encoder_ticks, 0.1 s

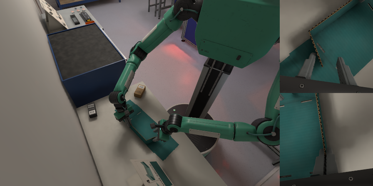R joints 14 38 -25 85 -116 71 -65, 540 -306 47, 10 43 -90, 97 -24 0, 2. L joints 49 9 -89 78 -131 52 13, 517 -131 51, 14 -40 -91, -88 -46 7, 45. Torso joints 799. Camera 898 31 927, -53 -37 -76, -56 83 -1
2204,2475,1759,3010,726,2860,1306,2,2601,2146,1034,2930,557,2639,2191,45,799

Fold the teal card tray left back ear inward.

2203,2468,1753,2996,715,2848,1298,0,2574,2107,1056,2917,486,2663,2323,45,799
